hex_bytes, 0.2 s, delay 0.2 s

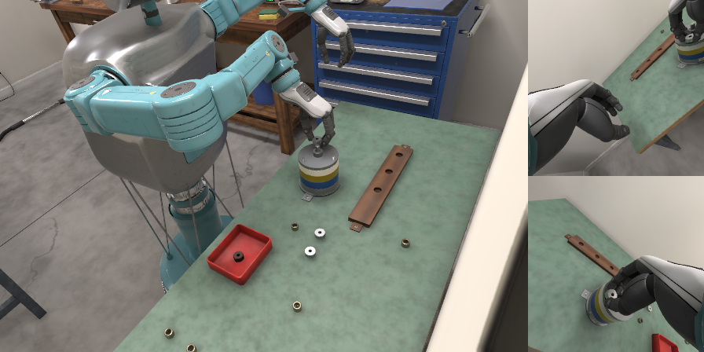R 54 499 692, 1 100 1, 77 0 -64, 15, tips 14 32 124, 24 61 125, 6 62 125. L 132 436 955, 0 100 0, -80 0 61, 30, tips 15 -24 125, 23 -70 126, 6 -69 125. Base. Camera 606, -9 65 75, 99 14 0

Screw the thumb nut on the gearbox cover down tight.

80080178C7FE8042C3CBD7FD7EB803803824804800825806800800800800800800AF0800800800800800800800800800800800800
